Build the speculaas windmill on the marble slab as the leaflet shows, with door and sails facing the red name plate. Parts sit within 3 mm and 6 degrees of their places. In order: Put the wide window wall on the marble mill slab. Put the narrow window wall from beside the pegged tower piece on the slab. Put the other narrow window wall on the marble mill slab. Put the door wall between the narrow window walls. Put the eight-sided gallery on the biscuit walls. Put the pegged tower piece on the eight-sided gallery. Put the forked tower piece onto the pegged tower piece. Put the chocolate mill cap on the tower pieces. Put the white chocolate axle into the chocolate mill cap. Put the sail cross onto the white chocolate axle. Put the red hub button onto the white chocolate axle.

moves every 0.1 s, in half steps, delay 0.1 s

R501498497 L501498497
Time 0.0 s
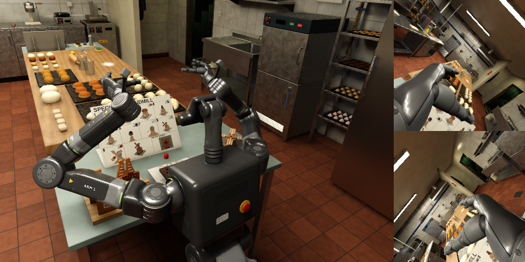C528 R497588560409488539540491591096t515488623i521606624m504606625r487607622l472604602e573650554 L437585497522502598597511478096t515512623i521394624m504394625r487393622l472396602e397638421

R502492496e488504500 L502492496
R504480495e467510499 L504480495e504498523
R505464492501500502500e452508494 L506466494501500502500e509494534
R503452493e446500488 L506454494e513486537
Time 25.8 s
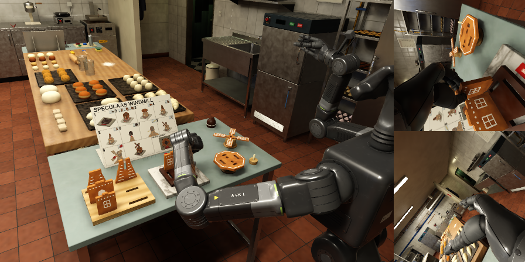C528 R611552542411488545546491588096t515488623i521606624m504606625r487607622l472604602e649637516 L500671507465573558414500448005t515467625i524445625m505447626r490457556l478458550e508645394

L502498499t499486495
L498504501499506505500
L495512503495512510500
L495512503495512510500
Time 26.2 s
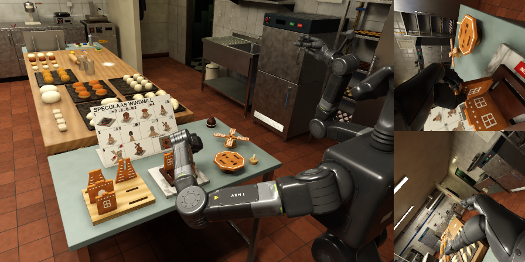C528 R611552542411488545546491588096t515488623i521606624m504606625r487607622l472604602e649637516 L500671507464573559414499449005t515467625i524445625m505447626r490457556l478458550e508645394

L499508503
L503508501e500496500
L503512498
L501516497
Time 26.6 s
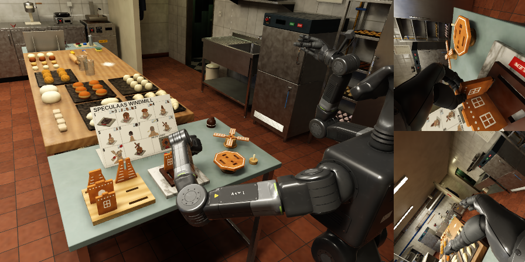C528 R611552542411488545546491588096t515488623i521606624m504606625r487607622l472604602e649637516 L499674508464573559411494454005t515467625i524445625m505447626r490457556l478458550e508645396

L502518499
L503512501
hold
hold
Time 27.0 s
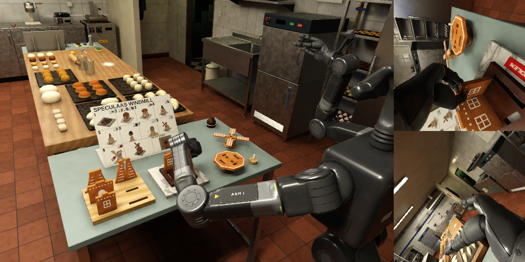C528 R611552542411488545546491588096t515488623i521606624m504606625r487607622l472604602e650637515 L499677508464573559412494454005t515467625i524445625m505447626r490457556l478458550e509646396

hold
hold
hold
L501498497
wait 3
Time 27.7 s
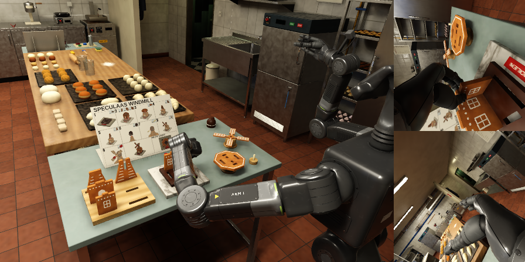C528 R611552542411488545546491588096t515488623i521606624m504606625r487607622l472604602e650637515 L499677508464573559412494454005t515467625i524445625m505447625r490457556l478458550e509646396

L503500498504500502500t499492498i499503499m500506498
L503500498505500504500t500499500i500501500m500501500
Lt500501500i500499500m500499500
Lt500501500i500498500m500498500
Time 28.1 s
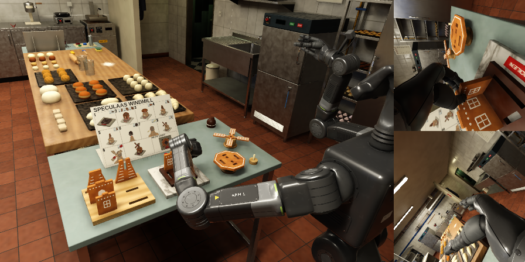C528 R611552542411488545546491588096t515488623i521606624m504606625r487607622l472604602e650637515 L499677507463571560412494454007t515468625i524445626m505447626r490457556l478458550e509646395

Lt500501500i500497500m500498500
Lt500502500i500497500m500497500
Lt500506500i500492500m500490500r500502502l500501502
Lt500505500i500492500m500490500r500501504l500501503
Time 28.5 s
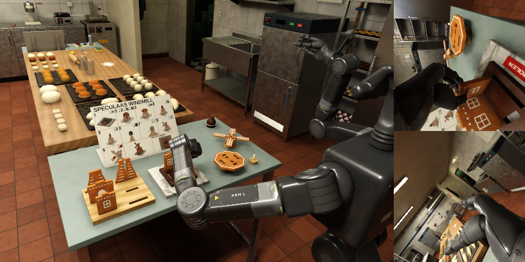C528 R611552542411488545546491588096t515488623i521606624m504606625r487607622l472604602e650637515 L499678507463571560412493454012t515470625i524442626m505444626r490457556l478458550e509646395

Lt500502500i500494500r500503505l501502506
Rr500498500 Lt501499499m501497499r500501506l501501503
Ri501500500m501500500r500475500l501490505 Lr500500504
Ri502500500m502500500r501445484l504460505 Lr500500504l500500502
